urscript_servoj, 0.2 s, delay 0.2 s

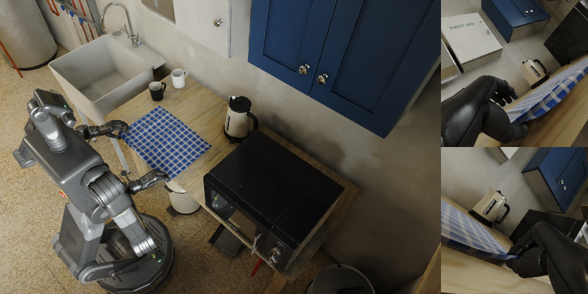R joints -1 22 -72 108 -83 -94 94, 310 -111 873, 73 -29 -61, 57 -23 79, 0, tips 15 39 125, 21 50 126, 4 48 126, -13 47 122, -27 86 110. L joints -29 30 9 102 139 -45 -113, 333 259 884, 62 -53 -57, -44 37 -82, 50, tips 15 -15 125, 21 -80 125, 4 -80 125, -12 -80 122, -27 -81 109. Torso joints 379. Camera -132 -910 2261, 44 42 -80, 68 -73 0
servoj([-0.0142, 0.3927, -1.2508, 1.8826, -1.4441, -1.6481, 1.6396]) # right
rq_move(255) # right
set_thumb([0.015, 0.039, 0.125]) # right
set_index([0.021, 0.050, 0.126]) # right
set_middle([0.004, 0.048, 0.126]) # right
set_ring([-0.013, 0.047, 0.122]) # right
set_little([-0.027, 0.086, 0.110]) # right
servoj([-0.5115, 0.5209, 0.1638, 1.7743, 2.4343, -0.7873, -1.9686]) # left
rq_move(121) # left
set_thumb([0.015, -0.015, 0.125]) # left
set_index([0.021, -0.080, 0.125]) # left
set_middle([0.004, -0.080, 0.125]) # left
set_ring([-0.012, -0.080, 0.122]) # left
set_little([-0.027, -0.081, 0.109]) # left
set_torso([0.379])

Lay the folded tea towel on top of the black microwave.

set_thumb([0.020, 0.077, 0.104]) # right
set_index([0.019, 0.028, 0.115]) # right
set_middle([0.006, 0.037, 0.119]) # right
set_ring([-0.013, 0.048, 0.122]) # right
servoj([-0.5151, 0.5159, 0.1723, 1.7608, 2.4376, -0.8051, -1.9775]) # left
rq_move(155) # left
set_thumb([0.015, -0.021, 0.125]) # left
set_index([0.021, -0.072, 0.125]) # left
set_middle([0.004, -0.073, 0.125]) # left
set_ring([-0.012, -0.073, 0.122]) # left
set_little([-0.027, -0.074, 0.109]) # left
